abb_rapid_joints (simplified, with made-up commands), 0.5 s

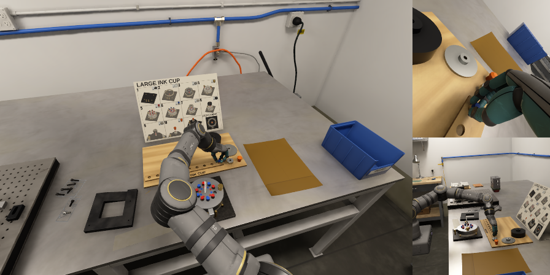R joints 139 -73 107 73 32 66 76, 569 -76 32, 0 0 -100, -2 -100 0, 5, tips 13 30 104, 20 46 105, 5 48 105. Torso joints 579. Base. Camera 22 136 660, 73 -21 -65, -27 -96 0
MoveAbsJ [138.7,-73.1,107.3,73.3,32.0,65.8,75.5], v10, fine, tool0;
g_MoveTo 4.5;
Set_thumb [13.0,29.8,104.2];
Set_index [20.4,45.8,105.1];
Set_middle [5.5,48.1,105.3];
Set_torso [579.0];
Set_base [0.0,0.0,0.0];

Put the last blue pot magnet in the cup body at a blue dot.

MoveAbsJ [136.3,-70.9,104.7,74.7,30.9,70.5,77.7], v50, fine, tool0;
g_MoveTo 0.0;
Set_thumb [13.1,35.2,102.5];
Set_index [19.6,43.2,104.1];
Set_middle [5.3,44.5,103.9];
Set_base [0.1,0.0,0.0];
